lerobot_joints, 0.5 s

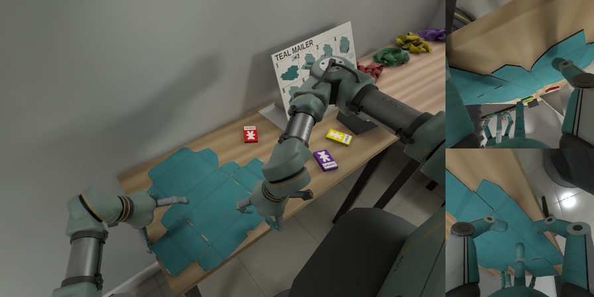R joints 91 19 -101 130 -142 107 150, 382 -44 48, 21 -6 -98, -30 95 -12, 44, tips 0 -30 133, 26 15 133, -26 15 133. L joints 68 33 -69 72 -104 88 3, 583 129 26, -4 -60 -80, 100 -4 -1, 142, tips 0 67 147, 106 -39 125, -58 -33 147. Torso joints 364. Base. Camera 200 252 675, 49 -46 -74, -71 -70 -4
{"right_j1.pos": 90.6, "right_j2.pos": 19.3, "right_j3.pos": -101.1, "right_j4.pos": 129.6, "right_j5.pos": -141.6, "right_j6.pos": 107.1, "right_j7.pos": 149.6, "right_grip.pos": 31, "right_thumb_x.pos": 0.0, "right_thumb_y.pos": -30.1, "right_thumb_z.pos": 132.8, "right_index_x.pos": 25.8, "right_index_y.pos": 15.2, "right_index_z.pos": 132.8, "right_middle_x.pos": -25.8, "right_middle_y.pos": 15.2, "right_middle_z.pos": 132.8, "left_j1.pos": 68.1, "left_j2.pos": 33.4, "left_j3.pos": -68.5, "left_j4.pos": 72.1, "left_j5.pos": -104.3, "left_j6.pos": 88.2, "left_j7.pos": 3.0, "left_grip.pos": 100, "left_thumb_x.pos": 0.0, "left_thumb_y.pos": 67.0, "left_thumb_z.pos": 146.9, "left_index_x.pos": 105.5, "left_index_y.pos": -39.4, "left_index_z.pos": 125.1, "left_middle_x.pos": -58.0, "left_middle_y.pos": -33.3, "left_middle_z.pos": 146.5, "t1.pos": 363.8, "forward.pos": 0.0, "left.pos": 0.0, "turn_left.pos": 0.0}

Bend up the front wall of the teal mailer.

{"right_j1.pos": 90.6, "right_j2.pos": 19.7, "right_j3.pos": -101.1, "right_j4.pos": 130.2, "right_j5.pos": -141.7, "right_j6.pos": 107.0, "right_j7.pos": 149.8, "right_grip.pos": 31, "right_thumb_x.pos": 0.0, "right_thumb_y.pos": -30.0, "right_thumb_z.pos": 132.8, "right_index_x.pos": 25.5, "right_index_y.pos": 15.4, "right_index_z.pos": 132.8, "right_middle_x.pos": -25.5, "right_middle_y.pos": 15.4, "right_middle_z.pos": 132.7, "left_j1.pos": 68.8, "left_j2.pos": 33.1, "left_j3.pos": -69.5, "left_j4.pos": 72.2, "left_j5.pos": -104.3, "left_j6.pos": 88.3, "left_j7.pos": 3.5, "left_grip.pos": 95, "left_thumb_x.pos": 0.0, "left_thumb_y.pos": 73.1, "left_thumb_z.pos": 146.9, "left_index_x.pos": 19.6, "left_index_y.pos": -26.7, "left_index_z.pos": 146.3, "left_middle_x.pos": -63.0, "left_middle_y.pos": -36.3, "left_middle_z.pos": 146.5, "t1.pos": 363.8, "forward.pos": -0.1, "left.pos": -0.4, "turn_left.pos": -0.1}
